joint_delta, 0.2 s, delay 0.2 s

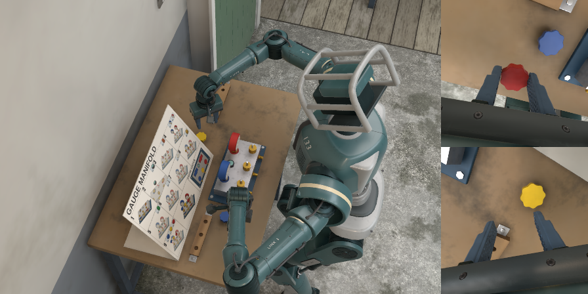R joints 79 31 -86 87 -99 87 105, 504 -136 63, 0 1 -100, 75 66 0, 56. L joints 101 66 -120 141 -104 74 -99, 281 231 64, 1 0 -100, 9 -100 0, 38. Torso joints 386. Base. Camera 80 984 1784, 17 -51 -85, -95 -30 -1

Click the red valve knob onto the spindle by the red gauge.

R501500500500501501500500 L565341602486658533650490 T499 B500500500
